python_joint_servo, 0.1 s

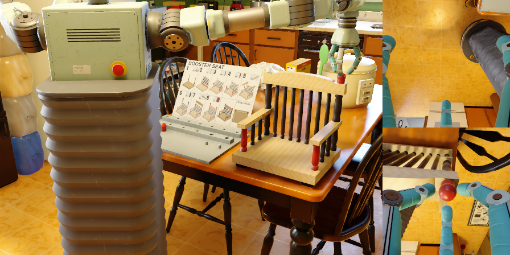R joints 32 100 -37 52 -118 112 -110, 223 -792 359, 0 0 -100, -87 -50 0, 36, tips 0 -26 146, 23 13 146, -21 14 146. L joints 114 42 -97 91 -114 123 -84, 512 253 464, 0 0 -100, 0 -100 0, 142, tips 0 82 147, 71 -41 147, -71 -41 147. Torso joints 468. Base. Camera -1219 -295 712, 93 2 -36, 2 -100 -2
right.servo_j([0.564, 1.741, -0.640, 0.914, -2.053, 1.960, -1.916])
right.gripper.move(0.036)
right.move_thumb(0.000, -0.026, 0.146)
right.move_index(0.023, 0.013, 0.146)
right.move_middle(-0.021, 0.014, 0.146)
left.servo_j([1.997, 0.742, -1.700, 1.585, -1.995, 2.140, -1.463])
left.gripper.move(0.142)
left.move_thumb(0.000, 0.082, 0.147)
left.move_index(0.071, -0.041, 0.147)
left.move_middle(-0.071, -0.041, 0.147)
torso.move(0.468)
base.move(0.000, 0.000, 0.000)

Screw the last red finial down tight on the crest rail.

right.servo_j([0.506, 1.795, -0.519, 1.012, -2.097, 2.060, -1.881])
right.gripper.move(0.043)
right.move_thumb(0.000, -0.029, 0.146)
right.move_index(0.026, 0.014, 0.146)
right.move_middle(-0.026, 0.015, 0.147)
left.servo_j([1.997, 0.743, -1.700, 1.586, -1.995, 2.140, -1.463])
